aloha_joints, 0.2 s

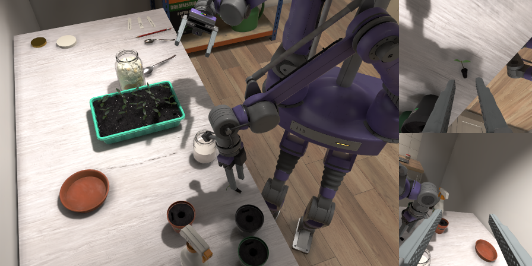R joints 96 -1 136 93 110 71, 165 -428 356, 97 24 -7, 25 -92 31, 80. L joints -50 39 126 -17 95 131, 339 -198 53, 4 26 -97, -99 15 0, 34. Torso joints 292. Camera 912 -48 976, -58 -28 -77, -43 90 0
[-0.865, 0.687, 2.207, -0.298, 1.660, 2.285, 0.43, 1.673, -0.024, 2.378, 1.631, 1.916, 1.247, 1.00, 0.292]

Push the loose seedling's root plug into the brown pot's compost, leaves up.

[-0.864, 0.709, 2.235, -0.300, 1.657, 2.271, 0.30, 1.672, -0.024, 2.378, 1.631, 1.916, 1.247, 1.00, 0.292]
